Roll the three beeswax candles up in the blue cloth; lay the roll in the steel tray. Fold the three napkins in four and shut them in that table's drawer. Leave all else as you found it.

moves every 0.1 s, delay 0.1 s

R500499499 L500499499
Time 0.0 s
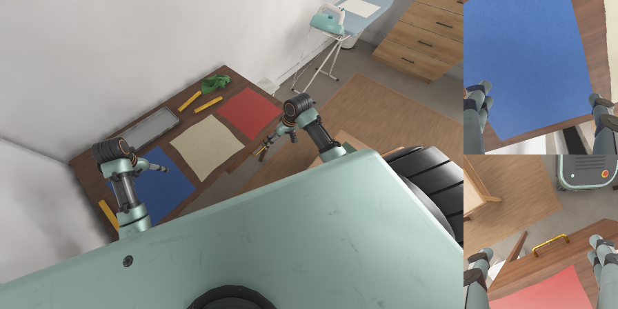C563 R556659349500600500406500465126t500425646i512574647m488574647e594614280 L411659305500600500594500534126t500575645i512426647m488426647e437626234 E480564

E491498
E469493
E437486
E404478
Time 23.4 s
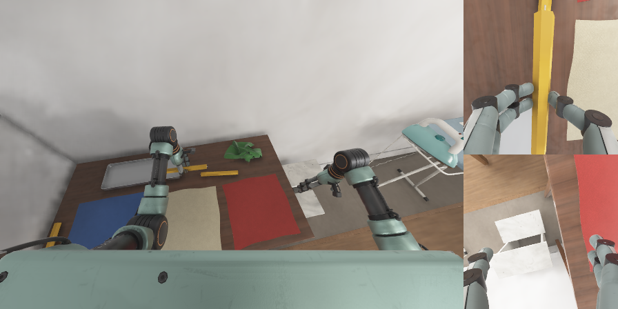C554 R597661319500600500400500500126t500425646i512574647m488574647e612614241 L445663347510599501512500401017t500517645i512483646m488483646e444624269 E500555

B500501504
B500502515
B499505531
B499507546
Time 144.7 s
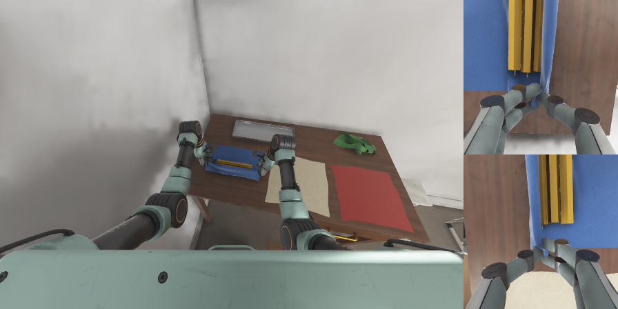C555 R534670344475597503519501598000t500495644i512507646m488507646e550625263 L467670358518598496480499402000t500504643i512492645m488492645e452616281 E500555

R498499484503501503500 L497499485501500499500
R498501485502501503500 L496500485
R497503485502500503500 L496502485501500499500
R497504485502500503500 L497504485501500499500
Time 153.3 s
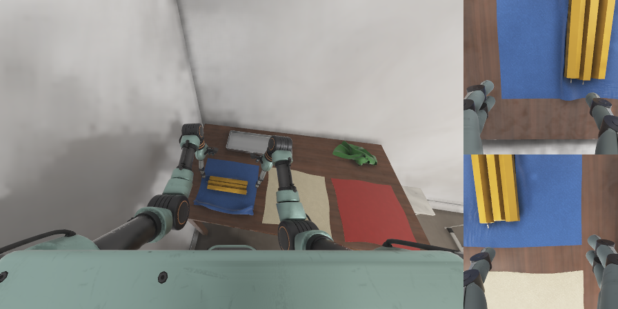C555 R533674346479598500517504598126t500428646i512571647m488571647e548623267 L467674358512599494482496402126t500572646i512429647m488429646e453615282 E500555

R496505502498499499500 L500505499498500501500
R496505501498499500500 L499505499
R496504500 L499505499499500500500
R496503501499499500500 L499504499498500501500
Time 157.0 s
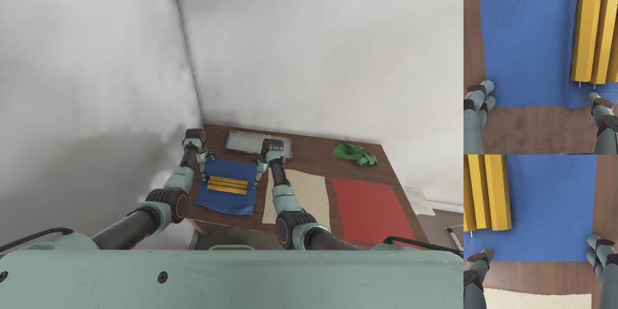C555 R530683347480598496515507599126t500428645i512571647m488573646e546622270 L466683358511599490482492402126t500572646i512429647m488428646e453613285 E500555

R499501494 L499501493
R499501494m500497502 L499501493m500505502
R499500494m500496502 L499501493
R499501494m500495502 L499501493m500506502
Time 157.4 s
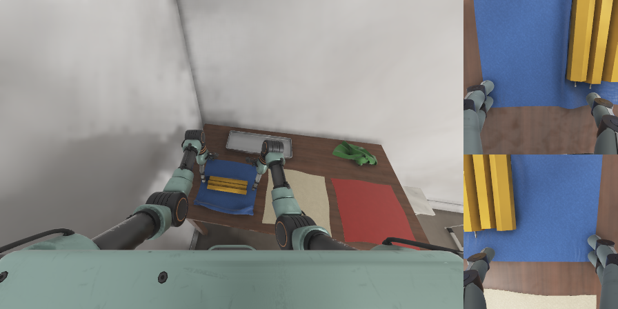C554 R529683345480598496515507599126t500428645i512571647m488574645e545623268 L466683356511599490482492402126t500572646i512429647m488426646e453615283 E500555

R499501494m500494502 L500501493m500506502
R499501494 L500501494m500507502
R499501494 L499501494
R500501494m500494503 L499501493
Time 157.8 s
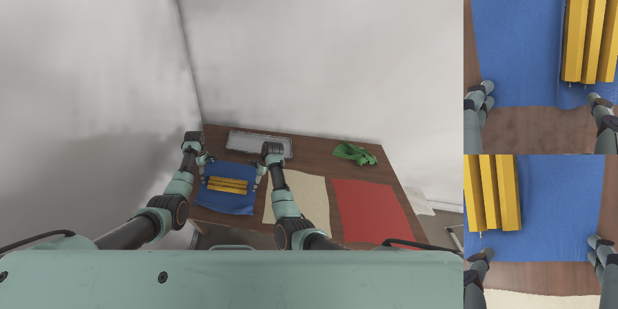C554 R529683343480598496515507599126t500428645i512571647m488573646e545623266 L466683354511599490482493402126t500572646i512429647m488428646e453616281 E500555

R500501494m500493503 L499502493m500506502
R499501494 L499502493
R499502494 L499501493
Rm500493502 Lm500507502
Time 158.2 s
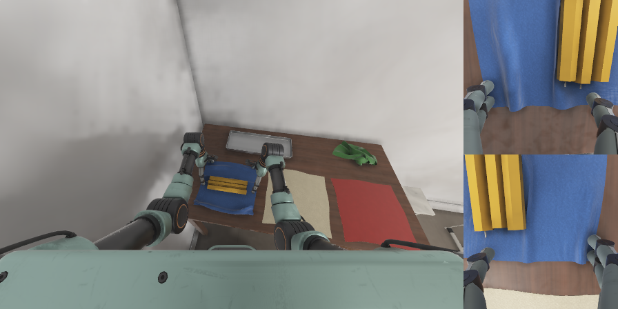C554 R529683342480598496515507599126t500428645i512571647m488572647e544624264 L465683353511599491482493402126t500572646i512429647m488428646e453617279 E500555

hold
Rm500492502
Lm500506502
hold
Rt500503500i500497500m500493501 Lt500497500i500503500m500506501
R500501499497500501500t500504502i500497501m500496502 L500501499t500496501i500503501m500505501
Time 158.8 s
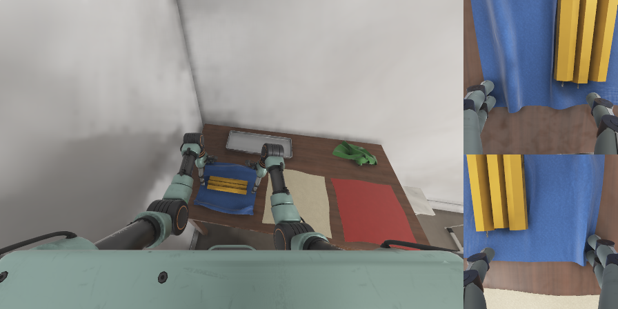C554 R529683342480598496515507599124t500429645i512570647m488570646e544624264 L465683352511599491482493402123t500570646i512431647m488430646e453617279 E500555

R500501500496500501500t500510503i500493502m500492502 L501501500497499500500t500491502i500507502m500509502
R501501501t500514503i500490502m500488503 L501502501t500486503i500511503m500513503
R501502502t500514502i500490502m500487503 L501502501t500487502i500511502m500513503
R501503502t500511502i500492502m500487503 L500503501t500489501i500509501m500513503
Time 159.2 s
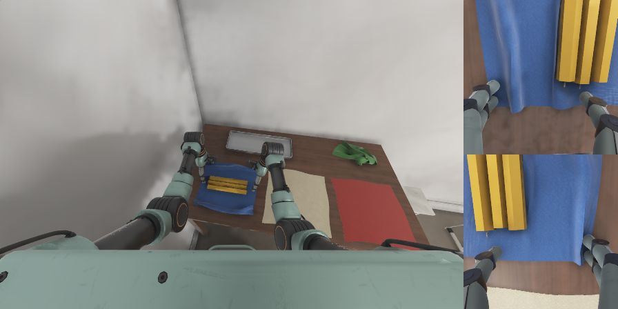C554 R529682343480598495515508598105t500442649i512561649m488566647e545623267 L466683354511599490483492402104t500558649i512440649m488434647e453616281 E500555

R500503501t500506500i500495501 L500503500
R500503500t500505500i500495500m500488502 L500503500t500494500i500505500m500512502
R500503501t500503499 L500503500t500496499m500512501
R501502501t500505499i500495499m500488501 L500503500t500495499i500505499m500513501
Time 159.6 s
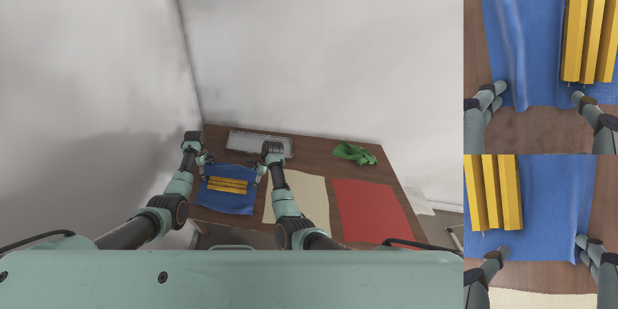C554 R529682345480598495515508598090t500450649i512554650m488560648e545623268 L466683356511599490483492402089t500550648i512447649m488440648e453615282 E500555

R501502501m500488500 L500503500t500496499i500505499m500513501
R500503501t500506499i500495499m500487500 L500502499t500494499i500506499m500514501
R500502500t500504498i500496499m500488500 L500502499t500492498i500508499m500516500
R500502500t500506498i500494499m500487500 L500502499t500491498i500508499m500516500
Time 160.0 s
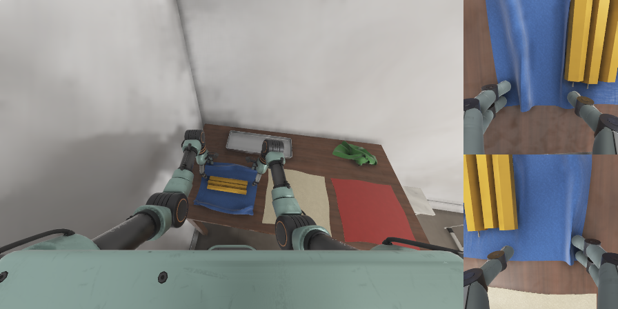C554 R529682346480598495515508598079t500455648i512549649m488554647e546622269 L466682356511599490483492402076t500543647i512453648m488448648e453614284 E500555

R501502501t500505498i500494499m500487500 L500502500t500491498i500508499m500515499
R501502501t500507499i500492499m500486500 L500502501t500491498i500509498m500515499
R501502501t500507499i500493499m500488500 L500502501t500490498i500511498m500515498
R500502501t500493500i500502499m500499500 L500501500t500497499i500506499m500509499
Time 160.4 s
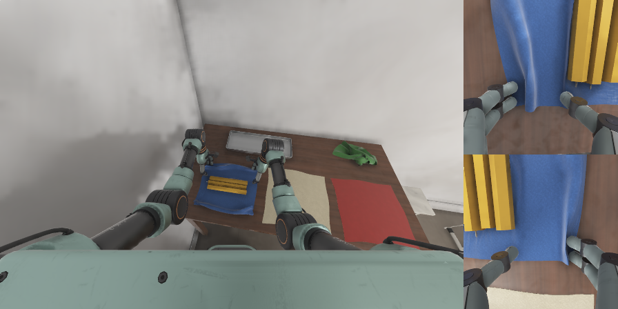C555 R530682347480598494515509598061t500463646i512540647m488543647e546621270 L466683357511599489483491402048t500531644i512466646m488466646e452613285 E500555

R500502500t500494500i500502499m500498500 L500501500t500503500i500500501m500501500
R500502500 L500501501501500500500t500512501i500491500m500492501
R500502502501500500500t500502500i500497500m500496500 L501501502502500500500t500506501i500497500m500496501
R501502502t500504499i500497500m500497500 L501501503502500500500t500505501i500496500m500492502
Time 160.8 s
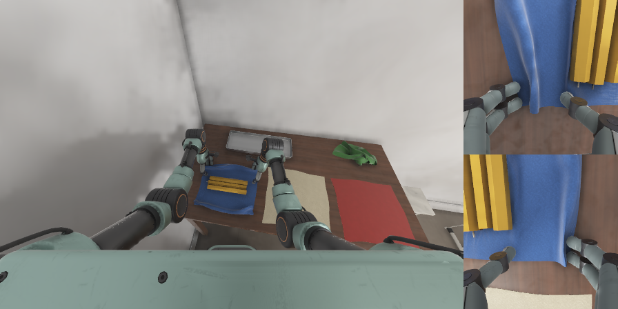C554 R530683348480598496515508599066t500458646i512542647m488541646e547621272 L467683359511599490483492402057t500539645i512462646m488467645e453613286 E500555

R501502502501500500500t500510499i500493500m500494500 L501501503502500499500t500499500i500502500m500494501
R500502502502500500500t500515498i500489499m500490500 L501502502502500499500t500499500m500494502
R500502502502501500500t500515497i500488498m500489499 L500502502502500500500t500497500i500503500m500498501
R500502501502501500500t500514497i500487498m500487498 L500502502502499500500t500497500m500501501
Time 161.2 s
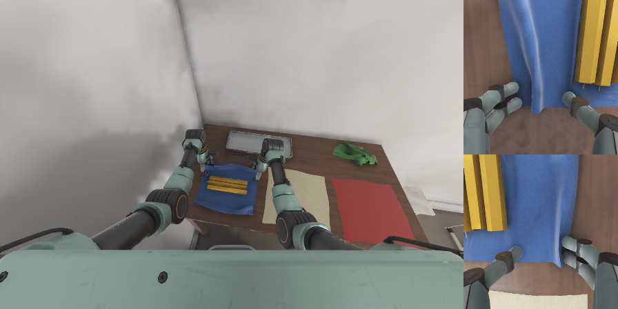C554 R530683349480598499516505599040t500474643i512530645m488531646e546621271 L467684360511599494483496402055t500537645i512463646m488468646e453613285 E500555

R501501502t500496502i500499501m500498501 L501502502502499499500t500491499i500507499m500506500
R500501502501500500500 L500501502t500486497i500511498m500509499
R500501503t500495502i500501501m500501502 L500501502t500486497i500512498m500510499
R500501503501500500500 L501501502500500500500t500487497i500511498m500511498
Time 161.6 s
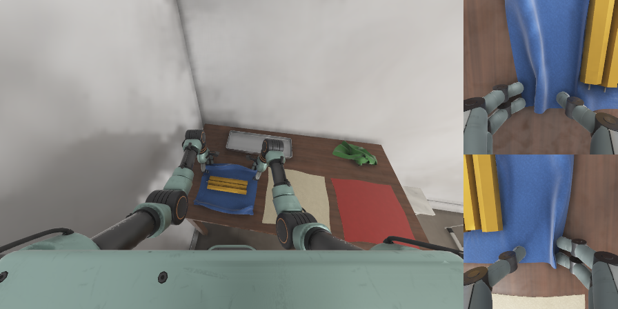C554 R530684350480598500516503599041t500469645i512530646m488526645e547621271 L467684361512599496484498401034t500525643i512473645m488475645e452613285 E500555

R501501503t500503500i500497500m500500502 L501500501t500491499i500508499m500509499
R501501502500500500500t500502500i500499500m500502501 L501500502t500492499i500508499m500509499
R501501502t500507499i500495500m500499501 L500500503t500494500i500507500m500507500
R501501503t500512497i500491498m500495499 L500500502t500497500i500504500
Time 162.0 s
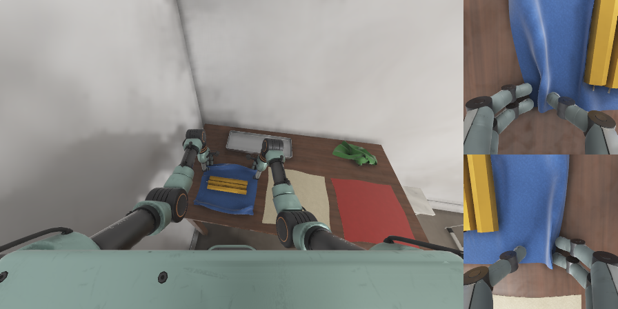C554 R531684352481598501516503599031t500475645i512526646m488520645e547621272 L467684362512599496484498401012t500514642i512483644m488486644e452612287 E500555

R501500503t500513496i500490497m500494499 L501500502t500500501i500501501m500502501
R501500503t500512496i500489497m500493499 L501501502i500500501
R501500502t500508498i500493499m500494499 L501501502t500501501
R500499502t500506499i500494499m500494499 L501501501t500498500i500503500m500500501
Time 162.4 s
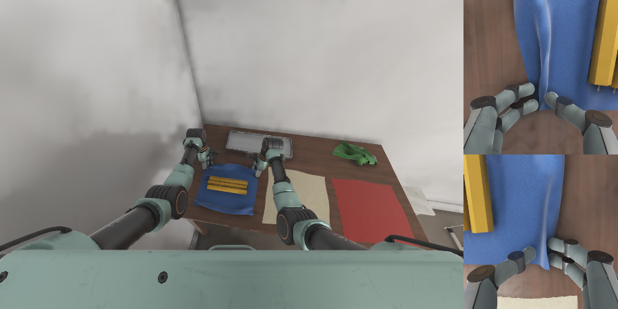C555 R531684353481598500516503599010t500488641i512515643m488514643e547620273 L468685363512599496484498401010t500515643i512484645m488491643e452611288 E500555

R500499503i500496500m500496500 L501501502t500496499i500505499m500501501
R500499503t500504500i500495500m500495500 L501501502t500494499i500506499m500502501
R501500503t500506499i500494499m500494499 L500501502t500493498i500506498m500503500
R501500502i500494499m500494499 L500500502t500492497i500506498m500504499
